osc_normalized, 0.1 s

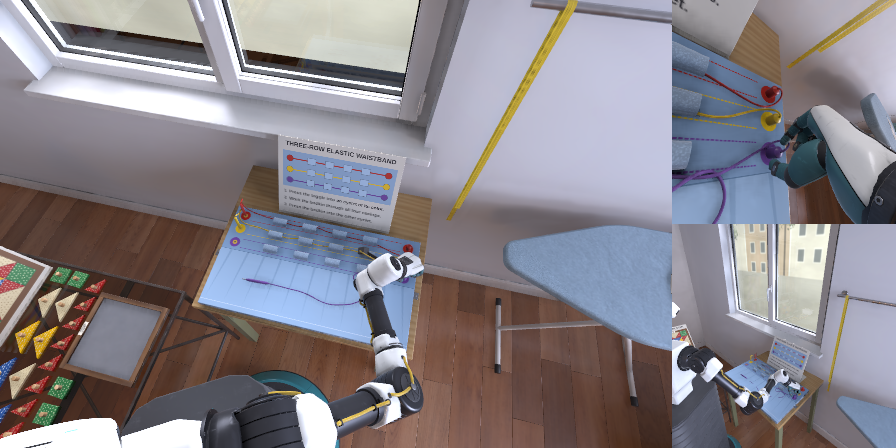R 343 -620 29, -19 -11 -98, 50 -86 0, 14, tips 18 26 124, 15 67 124, 6 44 75, -10 40 66, -22 39 60. Base. Camera 14 -294 1118, 46 -13 -88, -28 -96 -1

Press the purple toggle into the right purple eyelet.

[-0.001, 0.007, 0.008, 0.000, 0.000, 0.000, 0.69, -0.003, 0.003, -0.007, 0.000, 0.000, 0.000, 0.000, 0.000, 0.000, 0.000, 0.000, 0.000, 0.000, 0.000, 0.000, 0.000, 0.000, 0.000]
